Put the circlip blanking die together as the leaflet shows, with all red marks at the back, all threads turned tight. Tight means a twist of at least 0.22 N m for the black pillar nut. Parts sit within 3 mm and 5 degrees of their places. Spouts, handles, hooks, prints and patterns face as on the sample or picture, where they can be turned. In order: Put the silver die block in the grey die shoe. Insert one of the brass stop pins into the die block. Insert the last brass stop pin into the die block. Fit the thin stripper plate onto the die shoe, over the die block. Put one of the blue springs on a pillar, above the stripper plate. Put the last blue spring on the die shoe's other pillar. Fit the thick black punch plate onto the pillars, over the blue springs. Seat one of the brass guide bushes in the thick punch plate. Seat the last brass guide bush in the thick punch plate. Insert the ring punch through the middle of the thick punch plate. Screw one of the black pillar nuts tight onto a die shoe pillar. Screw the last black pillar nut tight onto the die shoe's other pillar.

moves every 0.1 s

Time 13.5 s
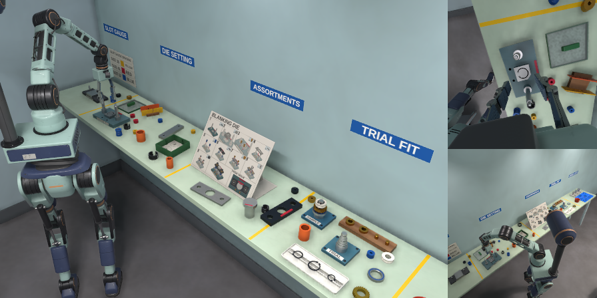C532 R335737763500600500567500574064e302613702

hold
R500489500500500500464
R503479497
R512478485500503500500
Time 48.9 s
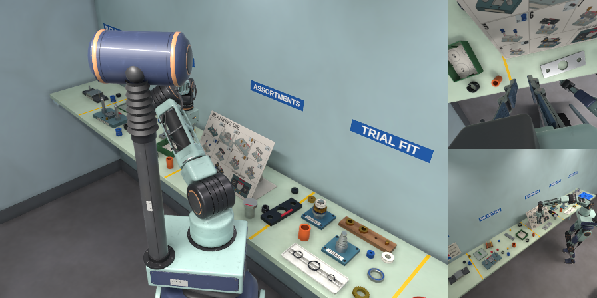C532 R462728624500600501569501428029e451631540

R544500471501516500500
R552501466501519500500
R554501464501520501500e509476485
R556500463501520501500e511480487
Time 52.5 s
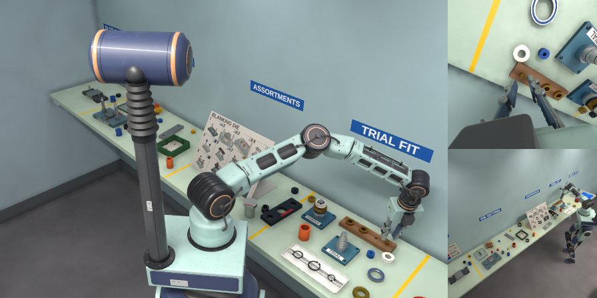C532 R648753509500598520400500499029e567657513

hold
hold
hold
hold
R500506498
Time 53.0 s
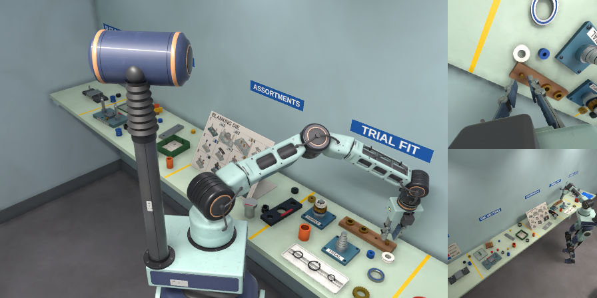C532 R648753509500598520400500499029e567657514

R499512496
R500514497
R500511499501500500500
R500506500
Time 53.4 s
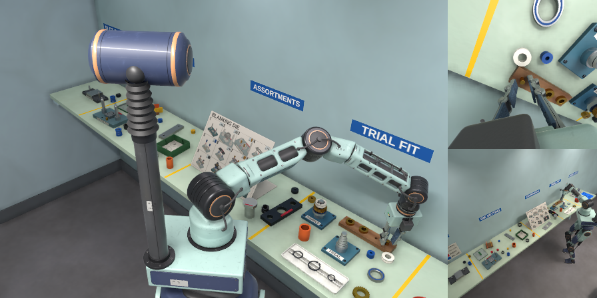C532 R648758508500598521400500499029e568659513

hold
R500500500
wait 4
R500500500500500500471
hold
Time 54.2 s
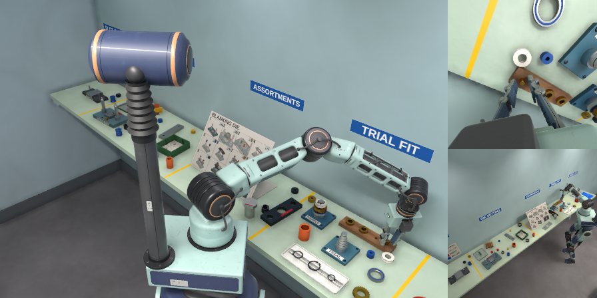C532 R648758508500598521400500499027e568659513

hold
hold
hold
hold
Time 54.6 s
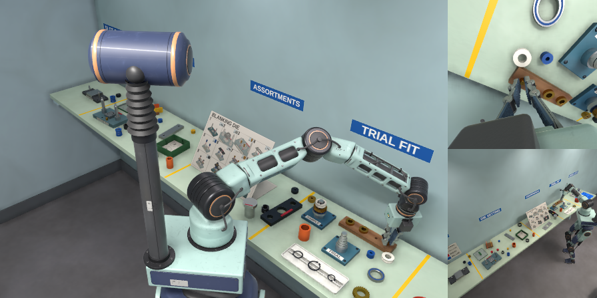C532 R648759508500598521400500499012e568659513

R500496500
R500490500
R500480500
R500471500
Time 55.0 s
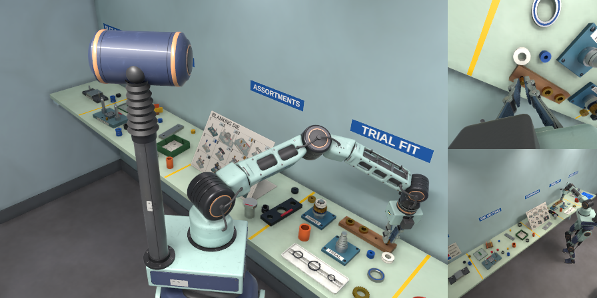C532 R648754508500598521400500499012e567656513

R500459500
R499447500e491476501
R490443506499496500500
R475451516498491499500
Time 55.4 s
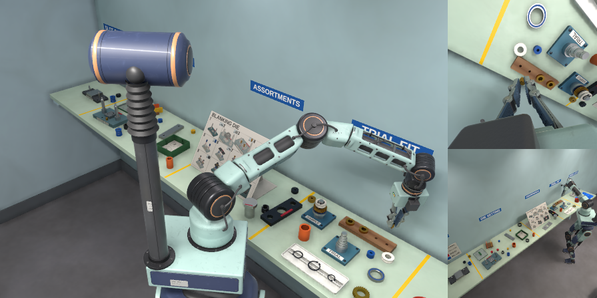C532 R646733509500598521400501497012e563645514

R460465526497486498500
R448484532497482498500
R443497536497480499500e453474533
R442501536497480499500e452479530
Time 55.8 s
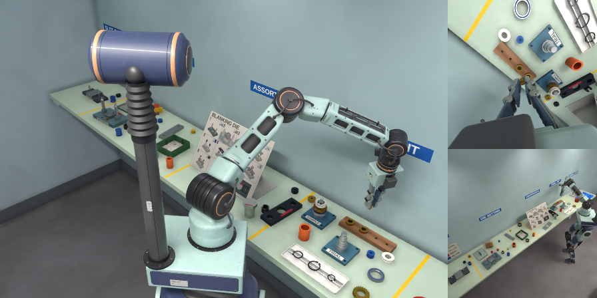C532 R626724522499598518404504473012e544630527

R442501536496480499500
R440501537497479499500
R442500536497479499500
R443501535497480500500e453484510
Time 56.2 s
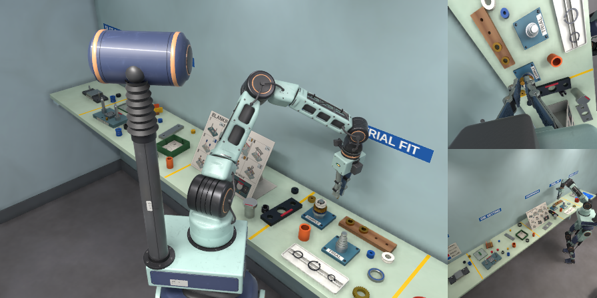C532 R601724538497599512416505445012e522620535

R442501536497480500500e453487508
R441500536498480500500e454487504
R442499535498480500500e457489500
R442500536498480501500e459490498
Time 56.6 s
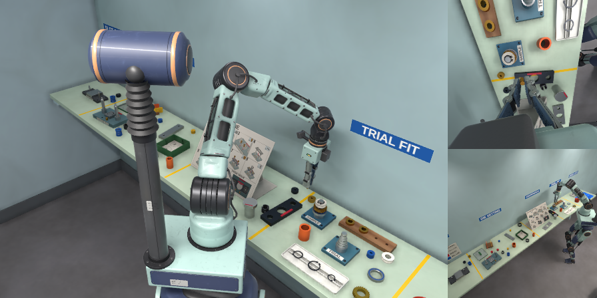C532 R576724553495600507437503423012e502615537

R443500536498480501500e462493498
R441500536498480501500e463494497
R442500535498480501500e467496496
R442500535499480501500e470499496
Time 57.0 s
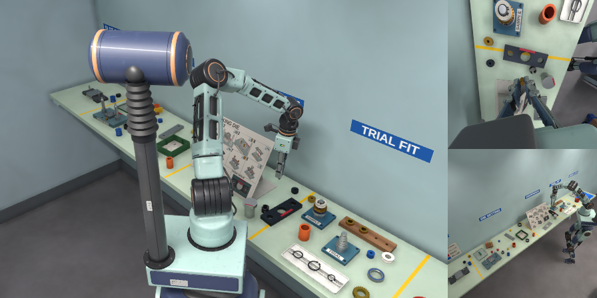C532 R551724569494600502462500407012e486612535

R442500536499480502500e472501497
R442500535499480502500e475503499
R442500536499480502500
R442500536499480502500
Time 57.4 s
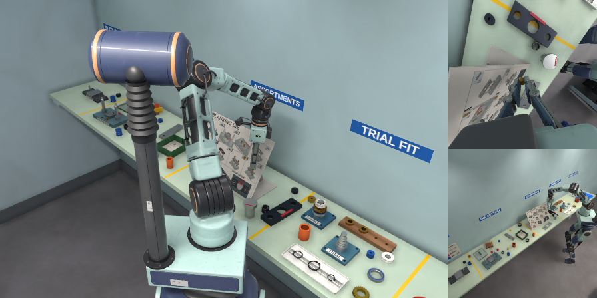C532 R526724584492600498492497400012e474613535

R442500535499480502500
R442500535499480503500
R441500535499480503500e484515508
R442500535500480503500e484517510
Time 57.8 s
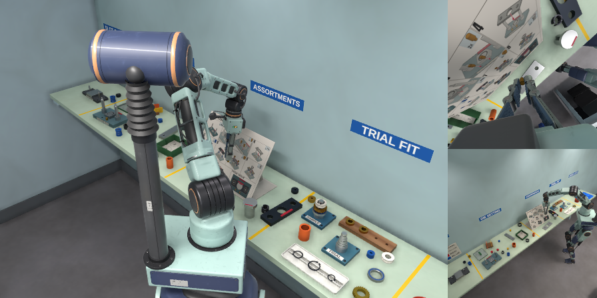C532 R504724598490599493518495402012e466619537

R442500535500480504500e488519511
R442500535500480504500e492522514
R443501535500481504500e494526516
R442500536500481505500e497531518
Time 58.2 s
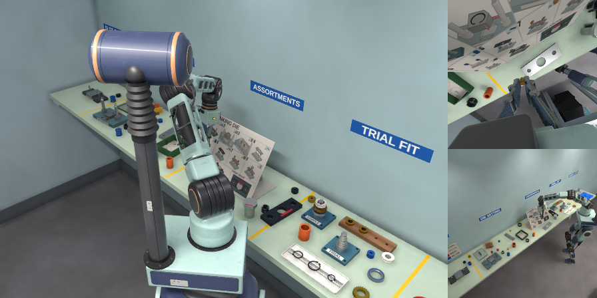C532 R476724615489599488550495414012e462629543

R446500534500481505500e500537521
R451500532501483504500
R460500526501487504500
R472499518501490504500
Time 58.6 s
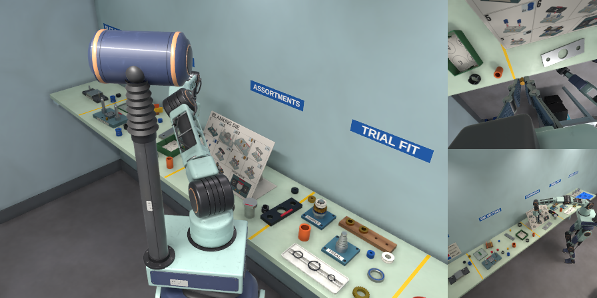C532 R456724627487598485569498428012e463646552

R485500511500494503500
R494500505
hold
hold
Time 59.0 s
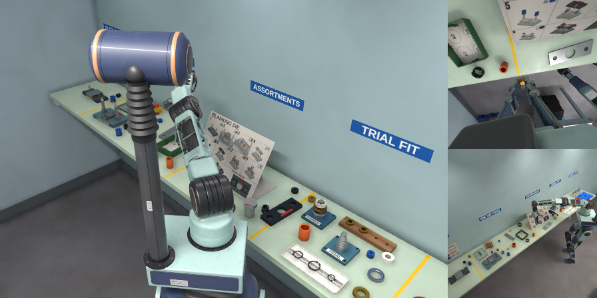C532 R450725631486598483574499433012e466653555

hold
B501501500
B502502500
B504505500
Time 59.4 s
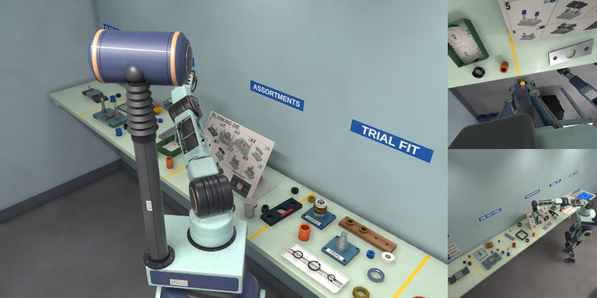C532 R450724632486598484574500433012e466652556

B506507500
B508510500
B510513500
B513515500
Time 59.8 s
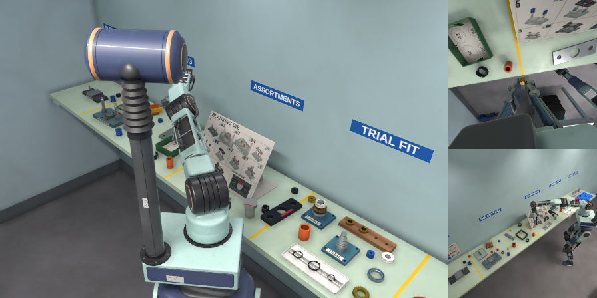C532 R447724635486598484574500433012e462652559

B515517500
B516520500
B518522500
B520524500
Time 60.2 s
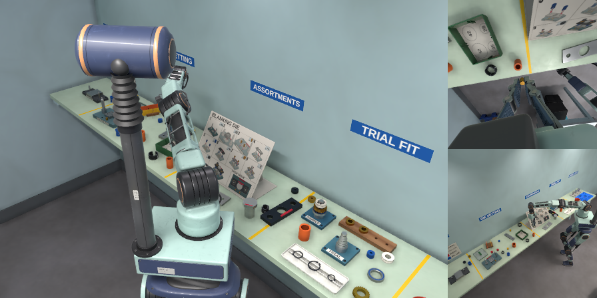C532 R439724643486598484574500433012e455652567

B522526500
B523528500
B525530500
B526531500
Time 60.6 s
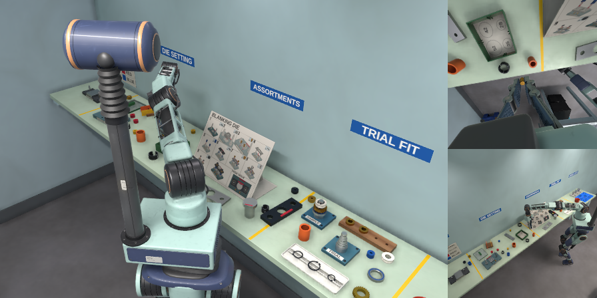C532 R428724654486598484574500433012e444652578

B527533500
B528534500
B530535500
B531537500
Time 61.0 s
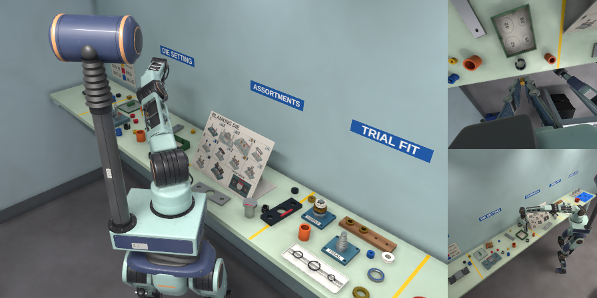C532 R415724668486598484574500433012e431652592

B531538500
B532539500
B533539500
B533539500
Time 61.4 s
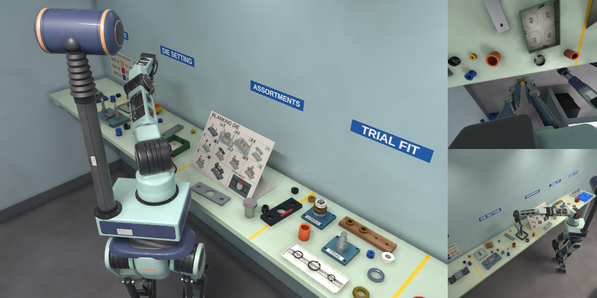C532 R400724684486598484574500433012e416652608

B534540500
B534540500
B534541500
B533541500
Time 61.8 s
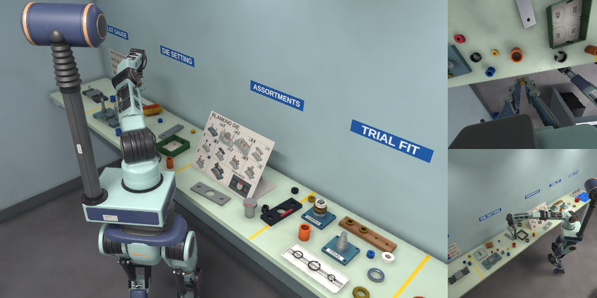C532 R386724698486598484574500433012e400652624

B533540500
B533539500
B533539500
B532538499
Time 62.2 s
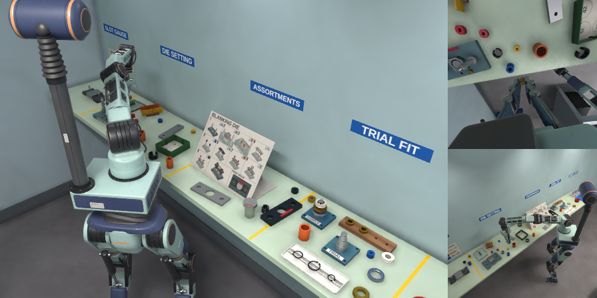C532 R370724715486598484574500433012e384652641

B531538500
B530537500
B529535500
B528533500
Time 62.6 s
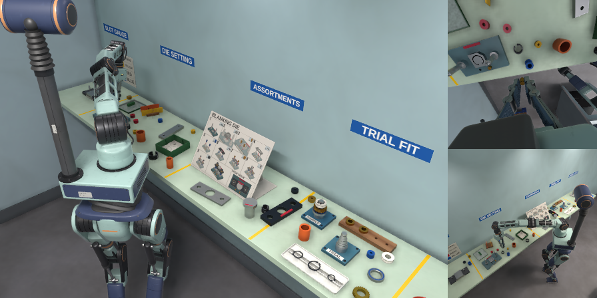C532 R354724732486598484574500433012e370652655

B527532500
B526531500
B524529500
B522527500
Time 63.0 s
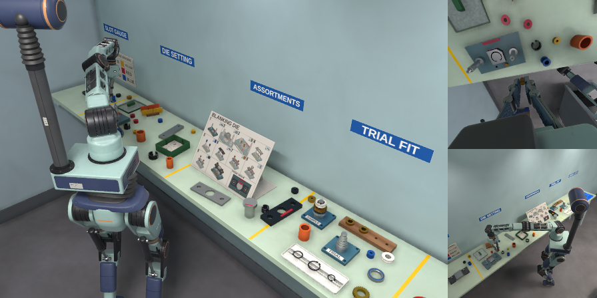C532 R342725744486598483574499433012e358653668

R501499500501500500500 B521526500
R500500500 B520523500
B518521500
B516519500
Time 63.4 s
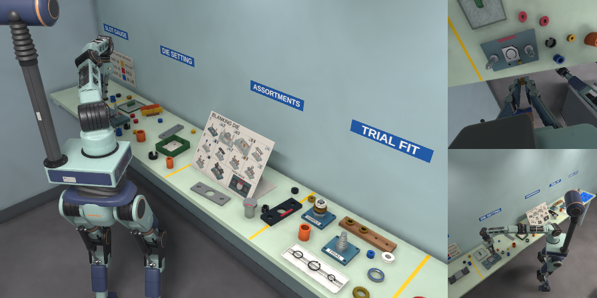C532 R333725754486598484574500433012e348651677

B514517500
B511514500
B509511500
B508509500
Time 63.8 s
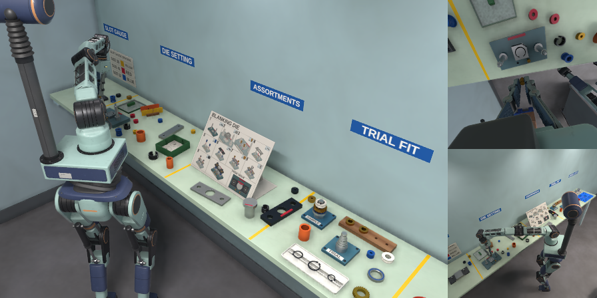C532 R327724760486598484574500433012e342651683

B506507500
B503504500
hold
hold
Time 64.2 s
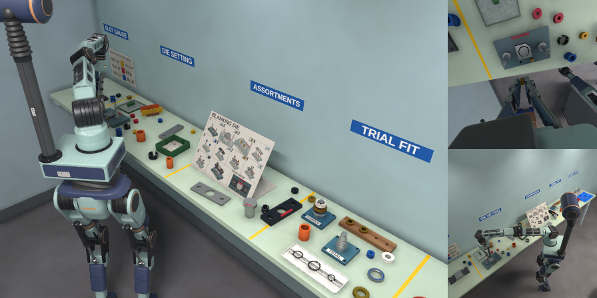C532 R326724761486598484574500433012e341651685

hold
hold
R500510499
R499521499
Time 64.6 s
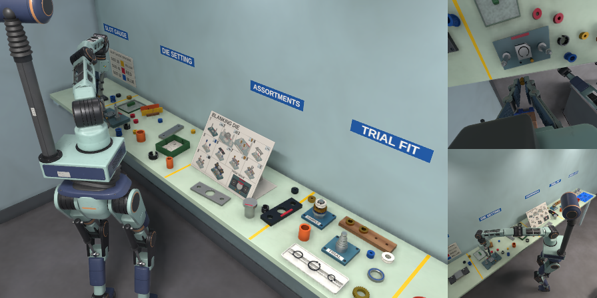C532 R326726761486598484574500433012e340652685

R499534499
R499542499
R499545499
R499542500500501500500
